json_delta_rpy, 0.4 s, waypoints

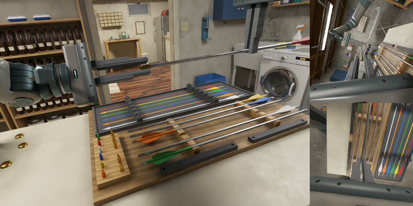R 502 -400 283, 0 0 -100, 98 -21 0, 8. L 573 -71 280, -21 -98 0, -46 10 -88, 18. Base. Camera 202 128 373, 78 -47 -42, -54 -84 -7

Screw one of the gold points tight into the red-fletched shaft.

{"right": {"position": {"x": -0.6, "y": 0.1, "z": 0.9}, "rotation": {"roll": 0.1, "pitch": 0.2, "yaw": 0.0}, "grip": 0.00}, "left": {"position": {"x": -0.2, "y": 0.5, "z": 0.0}, "rotation": {"roll": -16.2, "pitch": -51.7, "yaw": 7.8}, "grip": 0.00}, "base": {"forward": 0.2, "left": -0.1, "turn_left": 0.0}}
